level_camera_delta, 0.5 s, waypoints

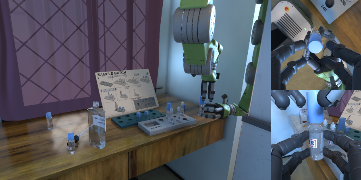R 367 356 933, -99 0 -15, -15 0 99, 20, tips 18 -17 147, 18 19 147, -18 19 146, -18 -17 147. L 380 278 930, 0 100 0, 24 0 97, 34, tips 19 25 147, 18 -25 146, -18 -25 147, -18 25 146. Base. Camera 1206, 0 25 97, 100 -1 0

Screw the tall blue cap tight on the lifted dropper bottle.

R500500500500500500485t500518492i500474489m500476490r500524489 L493500519500369500500t500500500i500500500m500500500r500500500 B500500500
